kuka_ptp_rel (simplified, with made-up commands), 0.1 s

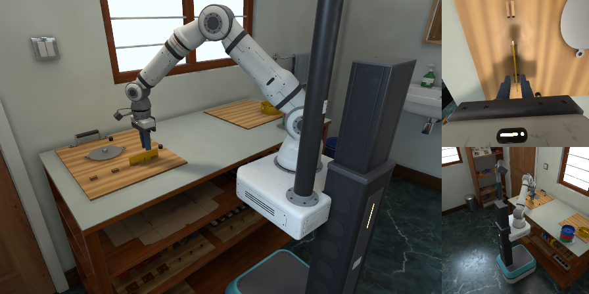R joints -39 39 93 0 48 125, 514 364 75, 0 0 -100, 100 7 0, 20. Torso joints 484. Base. Camera -453 713 541, 72 -54 -43, -60 -80 -1

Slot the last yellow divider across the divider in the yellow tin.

PTP_REL {A1 0.02, A2 0.47, A3 0.11, A4 0.00, A5 -0.57, A6 -0.02}
